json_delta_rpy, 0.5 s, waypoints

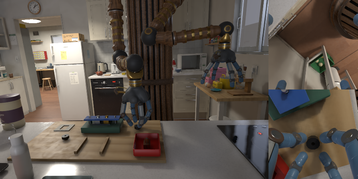R 553 -115 901, -1 0 -100, -33 94 0, 44, tips 0 -32 179, 32 0 179, 0 32 179, -31 0 179. L 338 382 1044, 0 0 -100, 0 -100 0, 195, tips 0 110 179, 110 0 179, 0 -110 179, -110 0 179. Camera 1289 -91 1231, -97 -4 -22, -3 100 -5

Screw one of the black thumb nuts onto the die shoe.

{"right": {"position": {"x": 0.0, "y": 0.0, "z": -19.0}, "rotation": {"roll": 0.0, "pitch": -0.2, "yaw": 0.0}, "grip": 0.13, "thumb": {"thumb_x": 0.0, "thumb_y": 9.8, "thumb_z": 0.1}, "index": {"index_x": -9.8, "index_y": 0.0, "index_z": 0.2}, "middle": {"middle_x": 0.0, "middle_y": -10.3, "middle_z": 0.3}, "ring": {"ring_x": 8.8, "ring_y": 0.0, "ring_z": 0.1}}, "left": {"position": {"x": 0.1, "y": 0.0, "z": -0.1}}}
